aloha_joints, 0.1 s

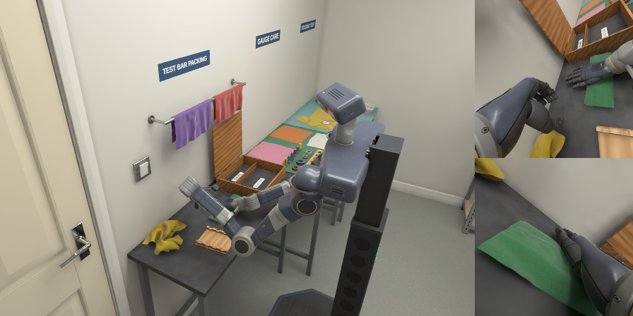R joints 12 35 -77 71 -26 -59 82, 584 1 756, 40 -1 -92, 92 -3 40, 28, tips 51 106 74, 27 144 97, 4 153 102, -18 145 98, -40 123 85. L joints 22 46 -19 75 53 -88 -46, 594 159 931, 9 -15 -98, -56 81 -18, 40, tips 15 -20 124, 21 -74 125, 4 -74 125, -13 -75 121, -28 -77 110. Torso joints 557. Base. Camera -173 1129 1831, 44 -76 -48, -86 -50 1
[0.378, 0.804, -0.327, 1.307, 0.925, -1.539, -0.811, 0.41, 0.015, -0.020, 0.124, 0.021, -0.074, 0.125, 0.004, -0.074, 0.125, -0.013, -0.075, 0.121, -0.028, -0.077, 0.110, 0.209, 0.615, -1.350, 1.239, -0.448, -1.028, 1.424, 0.29, 0.051, 0.106, 0.074, 0.027, 0.144, 0.097, 0.004, 0.153, 0.102, -0.018, 0.145, 0.098, -0.040, 0.123, 0.085, 0.557, 0.000, 0.000, 0.000]

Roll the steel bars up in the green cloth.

[0.377, 0.806, -0.327, 1.304, 0.926, -1.538, -0.812, 0.42, 0.015, -0.019, 0.124, 0.021, -0.074, 0.125, 0.004, -0.075, 0.125, -0.013, -0.076, 0.121, -0.028, -0.077, 0.110, 0.198, 0.615, -1.353, 1.217, -0.457, -1.028, 1.433, 0.30, 0.051, 0.105, 0.074, 0.027, 0.144, 0.097, 0.004, 0.153, 0.102, -0.018, 0.145, 0.098, -0.040, 0.123, 0.084, 0.556, 0.000, 0.000, 0.000]
